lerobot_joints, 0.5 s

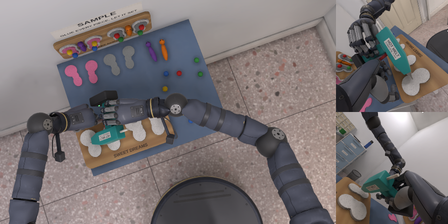R joints 61 -4 -70 68 114 -29 -71, 501 302 906, 12 71 -69, -15 71 69, 22, tips 16 26 125, 22 64 125, 5 63 125, -12 62 122, -28 60 109. L joints 79 73 -88 86 123 -68 -74, 497 378 835, 0 0 -100, -22 98 0, 16, tips 16 -24 106, 17 -66 107, 6 -44 73, -10 -40 65, -21 -39 59. Torso joints 599. Base. Camera 318 135 2164, 14 -2 -99, -13 -99 0
{"right_j1.pos": 61.0, "right_j2.pos": -4.1, "right_j3.pos": -70.2, "right_j4.pos": 68.0, "right_j5.pos": 113.9, "right_j6.pos": -28.8, "right_j7.pos": -70.5, "right_grip.pos": 23, "right_thumb_x.pos": 16.3, "right_thumb_y.pos": 26.3, "right_thumb_z.pos": 124.5, "right_index_x.pos": 21.8, "right_index_y.pos": 63.7, "right_index_z.pos": 125.4, "right_middle_x.pos": 4.6, "right_middle_y.pos": 62.9, "right_middle_z.pos": 125.0, "right_ring_x.pos": -12.0, "right_ring_y.pos": 61.5, "right_ring_z.pos": 121.8, "right_little_x.pos": -27.7, "right_little_y.pos": 60.1, "right_little_z.pos": 108.7, "left_j1.pos": 79.1, "left_j2.pos": 72.6, "left_j3.pos": -88.0, "left_j4.pos": 85.8, "left_j5.pos": 123.0, "left_j6.pos": -67.6, "left_j7.pos": -73.8, "left_grip.pos": 17, "left_thumb_x.pos": 16.5, "left_thumb_y.pos": -23.6, "left_thumb_z.pos": 105.6, "left_index_x.pos": 17.5, "left_index_y.pos": -66.3, "left_index_z.pos": 106.7, "left_middle_x.pos": 6.4, "left_middle_y.pos": -43.5, "left_middle_z.pos": 72.9, "left_ring_x.pos": -10.0, "left_ring_y.pos": -40.2, "left_ring_z.pos": 65.0, "left_little_x.pos": -21.1, "left_little_y.pos": -38.9, "left_little_z.pos": 58.6, "t1.pos": 598.8, "forward.pos": 0.0, "left.pos": 0.0, "turn_left.pos": 0.0}

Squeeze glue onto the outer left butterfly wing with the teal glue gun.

{"right_j1.pos": 60.9, "right_j2.pos": -4.2, "right_j3.pos": -70.4, "right_j4.pos": 68.1, "right_j5.pos": 113.8, "right_j6.pos": -28.6, "right_j7.pos": -70.6, "right_grip.pos": 7, "right_thumb_x.pos": 15.4, "right_thumb_y.pos": 60.3, "right_thumb_z.pos": 111.5, "right_index_x.pos": 20.9, "right_index_y.pos": 48.7, "right_index_z.pos": 120.3, "right_middle_x.pos": 4.4, "right_middle_y.pos": 54.6, "right_middle_z.pos": 121.0, "right_ring_x.pos": -12.3, "right_ring_y.pos": 57.2, "right_ring_z.pos": 119.8, "right_little_x.pos": -26.3, "right_little_y.pos": 58.5, "right_little_z.pos": 108.0, "left_j1.pos": 80.2, "left_j2.pos": 72.7, "left_j3.pos": -88.8, "left_j4.pos": 86.8, "left_j5.pos": 123.1, "left_j6.pos": -67.3, "left_j7.pos": -73.0, "left_grip.pos": 21, "left_thumb_x.pos": 16.9, "left_thumb_y.pos": -23.3, "left_thumb_z.pos": 106.9, "left_index_x.pos": 16.0, "left_index_y.pos": -74.6, "left_index_z.pos": 107.6, "left_middle_x.pos": 6.4, "left_middle_y.pos": -43.2, "left_middle_z.pos": 73.8, "left_ring_x.pos": -9.9, "left_ring_y.pos": -40.2, "left_ring_z.pos": 65.8, "left_little_x.pos": -21.4, "left_little_y.pos": -39.5, "left_little_z.pos": 59.0, "t1.pos": 598.7, "forward.pos": 0.0, "left.pos": 0.0, "turn_left.pos": 0.0}
